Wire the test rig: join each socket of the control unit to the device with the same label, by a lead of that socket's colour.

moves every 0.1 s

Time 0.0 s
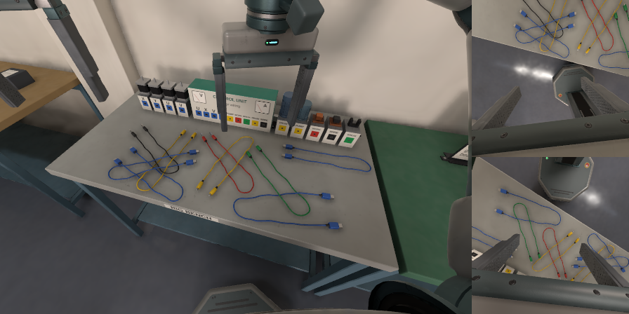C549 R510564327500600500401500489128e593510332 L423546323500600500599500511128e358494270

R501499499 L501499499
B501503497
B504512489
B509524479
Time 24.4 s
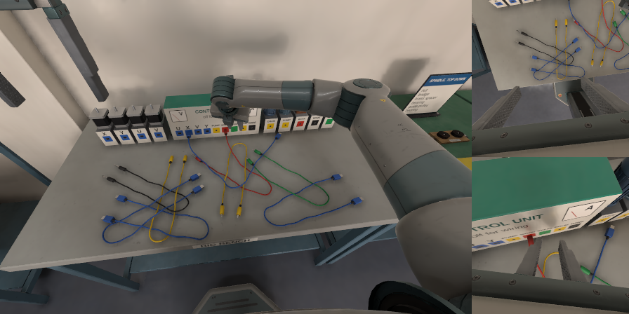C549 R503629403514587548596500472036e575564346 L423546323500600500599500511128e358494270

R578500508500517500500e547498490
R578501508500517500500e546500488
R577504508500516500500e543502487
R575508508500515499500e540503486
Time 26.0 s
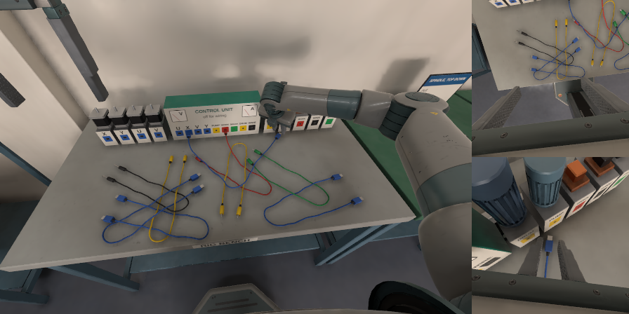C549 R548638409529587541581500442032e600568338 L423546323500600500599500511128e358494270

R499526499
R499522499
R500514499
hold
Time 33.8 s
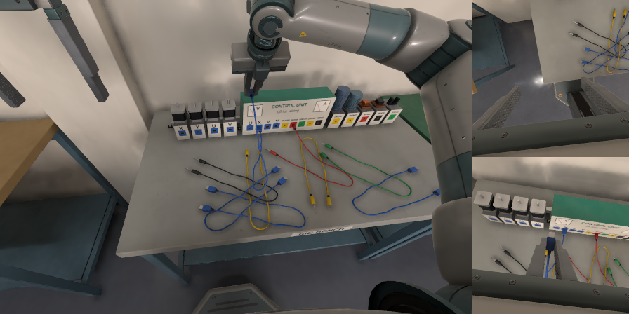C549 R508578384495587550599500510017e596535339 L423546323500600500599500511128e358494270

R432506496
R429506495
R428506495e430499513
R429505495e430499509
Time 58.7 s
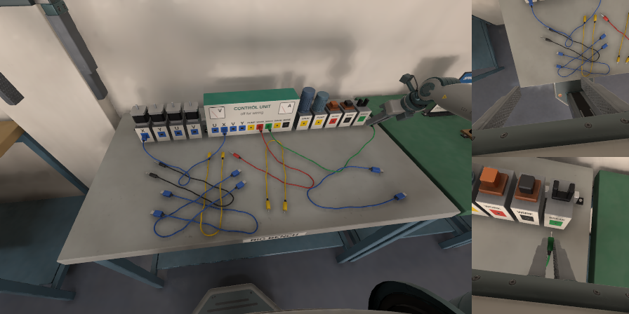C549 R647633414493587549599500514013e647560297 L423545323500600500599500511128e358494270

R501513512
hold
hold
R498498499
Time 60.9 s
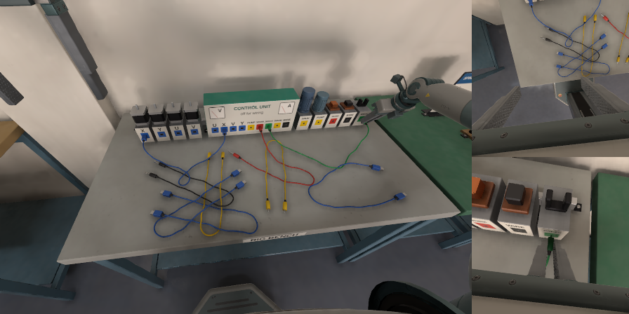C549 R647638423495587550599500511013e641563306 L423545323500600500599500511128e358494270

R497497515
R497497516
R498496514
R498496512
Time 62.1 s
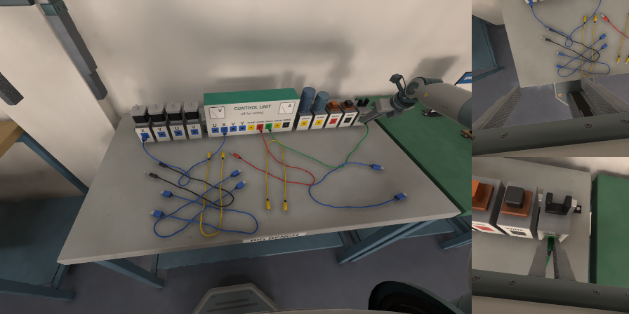C549 R647638424495586550599499510013e641564306 L423545323500600500599500511128e358494270

R499497499501500500510
R499497498
R499497498500500500500
hold
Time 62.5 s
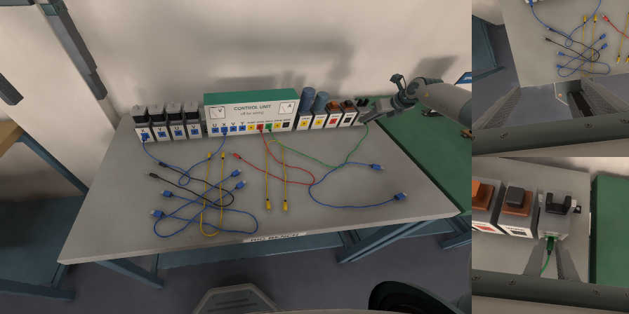C549 R647637424495586551599499510023e641564306 L423545323500600500599500511128e358494270

R500493495
R501482489
R495472479500495500500
R483469467499487500500
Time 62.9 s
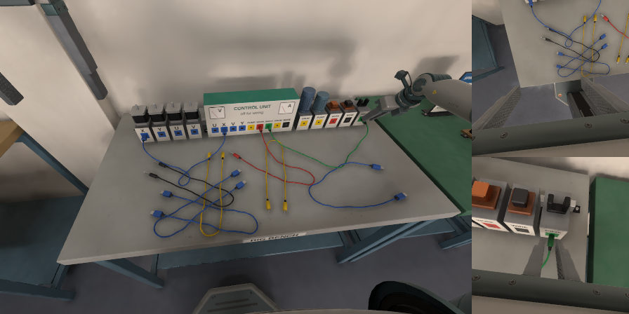C549 R646632420494586550599499513023e644561302 L423545323500600500599500511128e358494270

R468475458499476500500
R453485452499467501500
R443493450499460501500
R439498448499457501500e511497481
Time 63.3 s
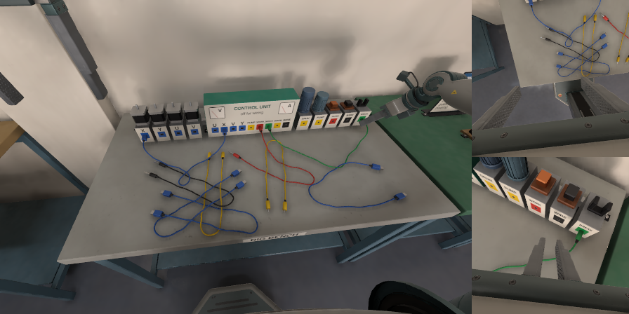C549 R631627405476587544587499549023e651559291 L423545323500600500599500511128e358494270

R438500447500456501500
R438500446500455501500
R438500446500455501500
R439499446499455501500
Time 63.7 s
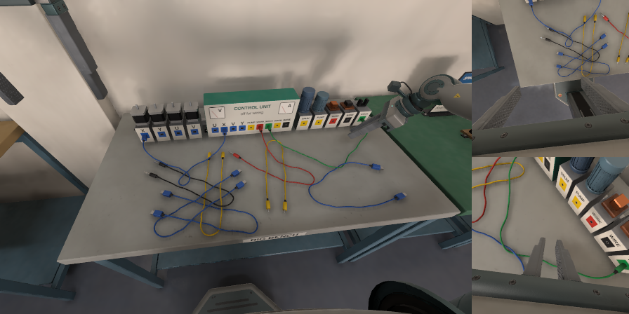C549 R611627387458587527552499585023e654558286 L423545323500600500599500511128e358494270

R439500446499455501500
R439500445499455500500
R439500445499455500500
R441500445499455500500e490502519
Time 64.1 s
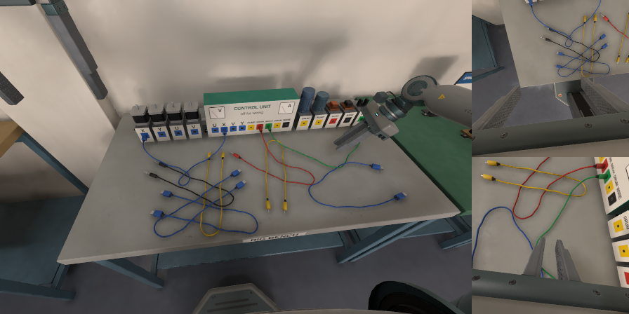C549 R591627370451587502503499600023e653559288 L423545323500600500599500511128e358494270

R442500445499455501500
R442499445499455501500
R442500445499455501500
R443500446499456500500
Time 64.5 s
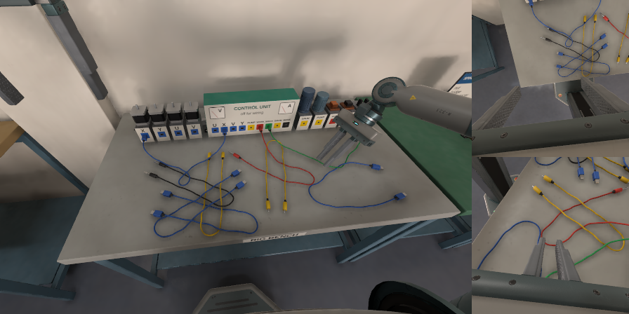C549 R571628352456587477453500588023e649560295 L423545323500600500599500511128e358494270

R444500447499456500500
R445499447499456500500e468505543
R446501447499457501500
R448505448500458500500
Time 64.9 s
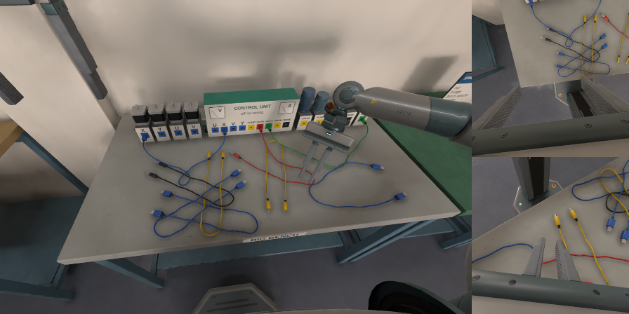C549 R553628334473587458415500553023e639562309 L423545323500600500599500511128e358494270

R453509453500464500540
R462511462500472500540
R475509474499481501540
R487505486499490501522
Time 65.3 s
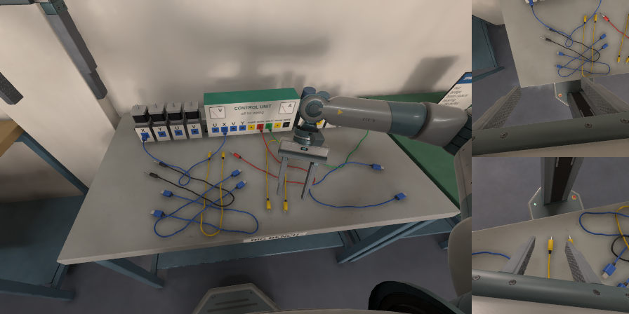C549 R541632322488587452403500523079e627566321 L423545323500600500599500511128e358494270

hold
hold
hold
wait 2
R500500499
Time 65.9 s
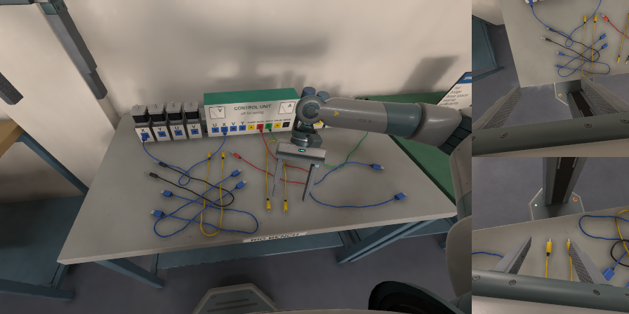C549 R540632322489586451402500522080e625567322 L423545323500600500599500511128e358494270

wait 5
R501499499
R501500499
hold
hold
hold
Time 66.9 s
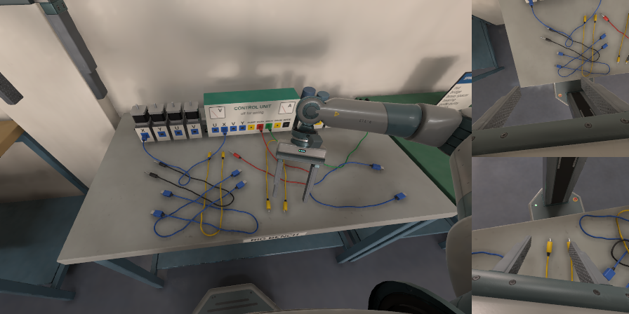C549 R540632322489586451402500522080e626567322 L423545323500600500599500511128e358494270

R500509499501500500460
R500518499501500500460
R499526499500500500460
R499528500500500500481
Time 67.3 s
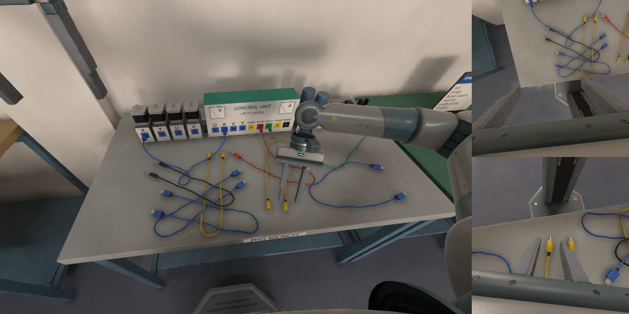C549 R540637322489587451402500522040e625570321 L423545323500600500599500511128e358494270

R500526500e496509501
R500523499e497509500
R500514499
R500507499501501499471
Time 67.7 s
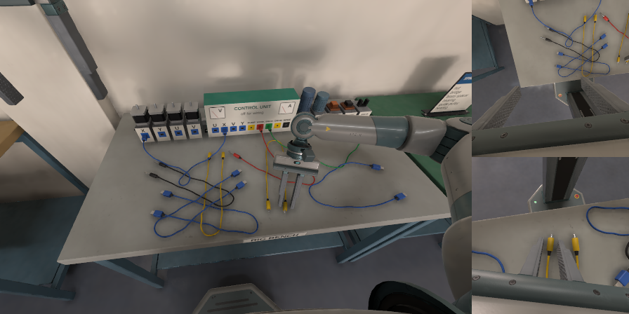C549 R540646322489586451402500522029e624574321 L423545323500600500599500511128e358494270

hold
hold
R500500499500500500500
R500498499
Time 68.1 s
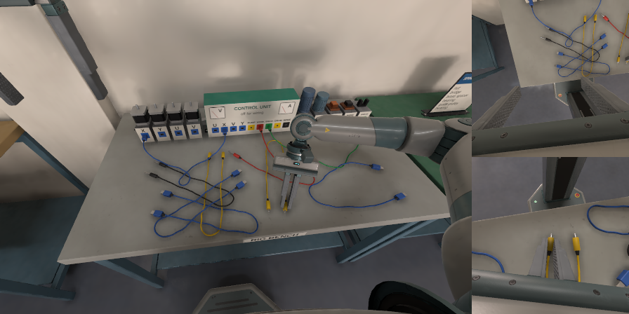C549 R540646322489587451403501523012e624574322 L423545323500600500599500511128e358494270

R500486499
R501472501500502500500
R505460510500511500500
R509458521500522500500
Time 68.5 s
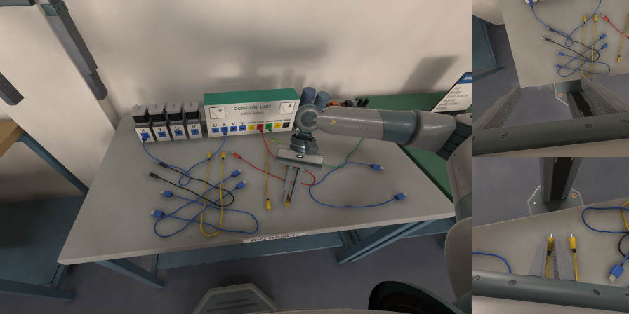C549 R541637323486587452404501529012e626570321 L423545323500600500599500511128e358494270

R514468534500535501500
R518482544500544501500e532485471
R521492550500549501500
R522497553501552500500
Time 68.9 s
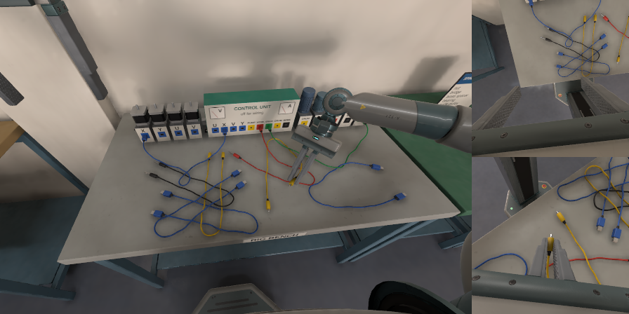C549 R546631339464586465430500572012e636565312 L423545323500600500599500511128e358494270

R522498554501552500500
R523499554501553500500
R524498555501552500500
R524499555501552500500
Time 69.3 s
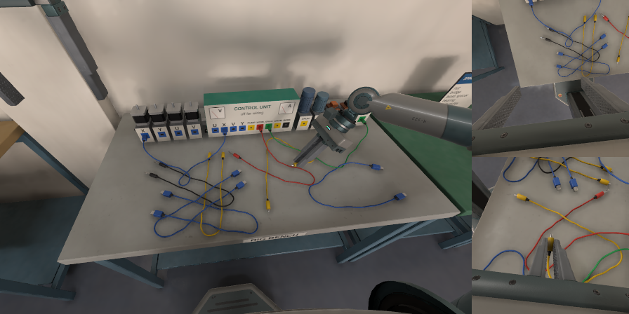C549 R554631357451587492485500599012e645563301 L423545323500600500599500511128e358494270

R525498555501552500500e511492485
R525498554501553500500
R526498554501553500500
R526498553501553500500
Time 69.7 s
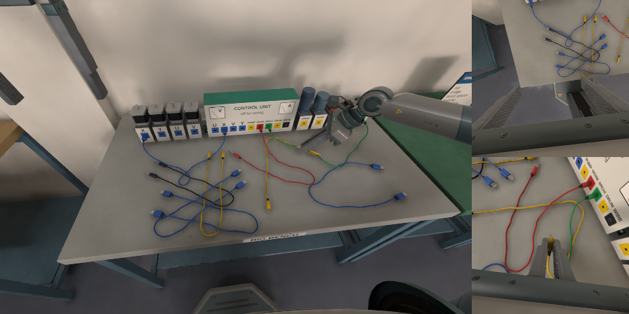C549 R563631376456587522546500589012e648561297 L423545323500600500599500511128e358494270

R527498554501552500500
R527497554501552500500
R527498553501552500500
R526499552501551500500
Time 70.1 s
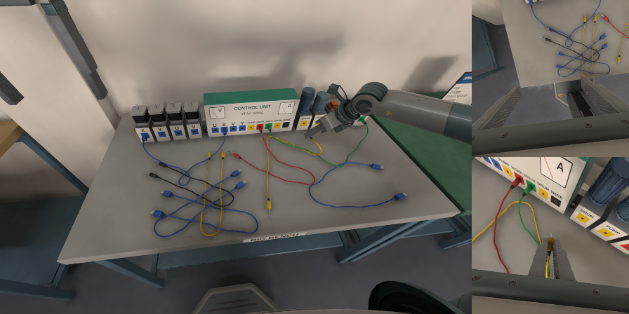C549 R573630395476587544588501547012e646562300 L423545323500600500599500511128e358494270

R522505549501543499500e475507532
R516511544501533499500e473506533
R509517535501520499500e476510527
R503518525501510499500e481510520
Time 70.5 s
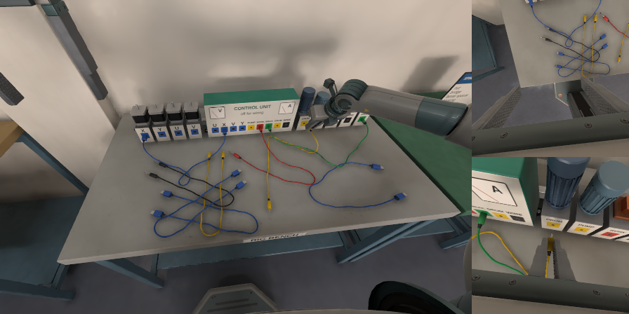C549 R579635409494587549599501512012e638564310 L423545323500600500599500511128e358494270

R500513514
hold
hold
R499500499
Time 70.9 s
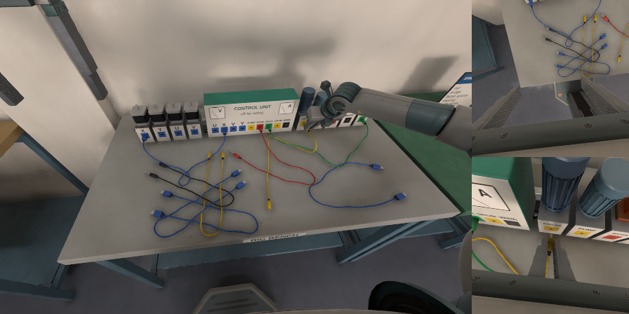C549 R579637412495586550599500510012e635566312 L423545323500600500599500511128e358494270

hold
hold
hold
R499499500
R498499502501500500500
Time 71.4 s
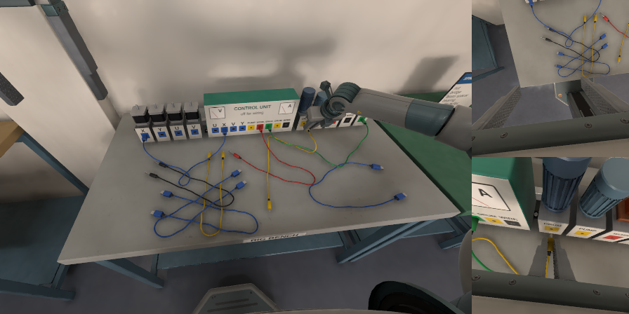C549 R579638412495586550599500511012e635566312 L423545323500600500599500511128e358494270

R498499504
R498499506
R498499507
R499498508
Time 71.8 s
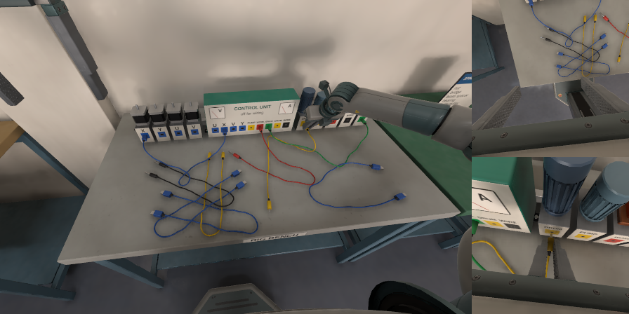C549 R578638413495586551599500511012e634566314 L423545323500600500599500511128e358494270

R499498510
R498498512
R498497516
R498497518
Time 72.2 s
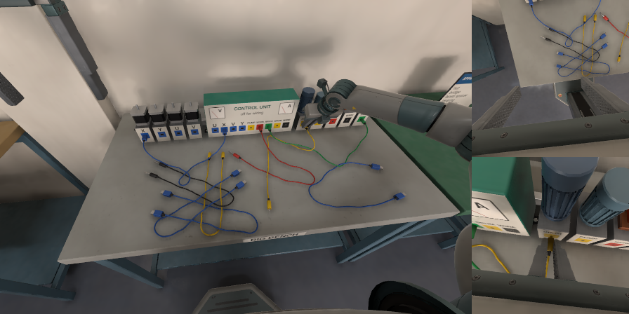C549 R578638416495587549599500511012e632567317 L423545323500600500599500511128e358494271

R498498517
R499497512
R500498505
R501498498
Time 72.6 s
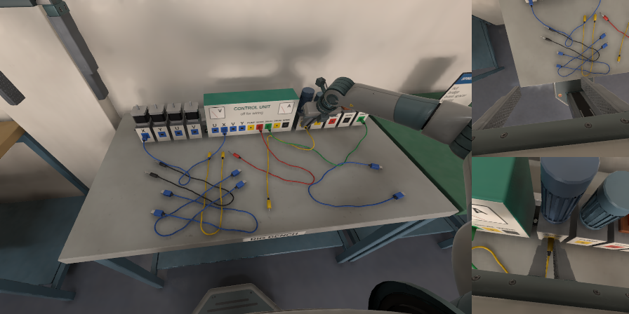C548 R577638418495588548599500511012e630567319 L423545324500600500599500511128e358494272

R501498496
hold
hold
hold
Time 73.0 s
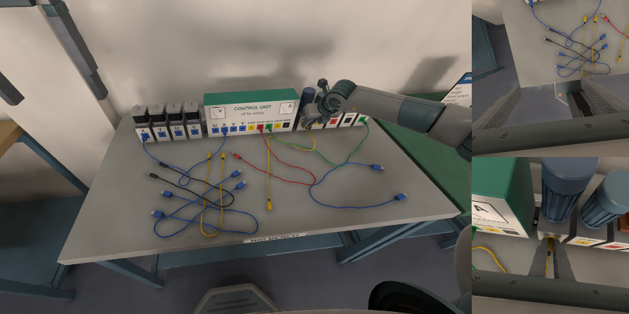C549 R578638416495586550599500511012e632567315 L423545323500600500599500511128e358494270

hold
hold
R499498498500500500510
hold
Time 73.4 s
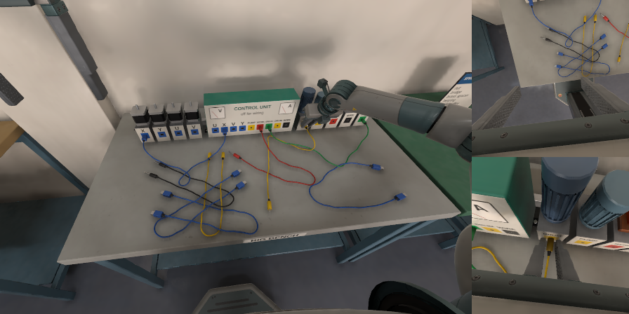C549 R578638416495586551599500511022e632567315 L423545323500600500599500511128e358494270

hold
hold
R501493496
R501483490
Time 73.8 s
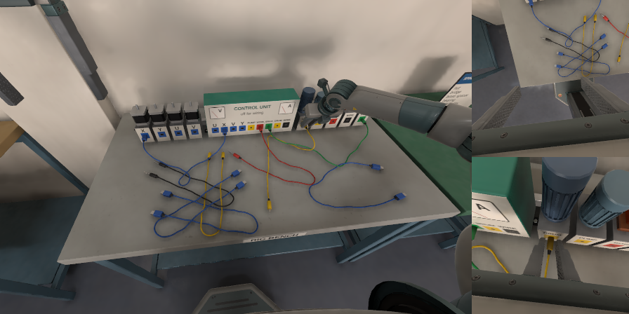C549 R578637416495586551599500511022e633567315 L423545323500600500599500511128e358494270

R498474479499495500500
R491471467499485500500
R484476458499473500500
R475484453499462500500e521489477
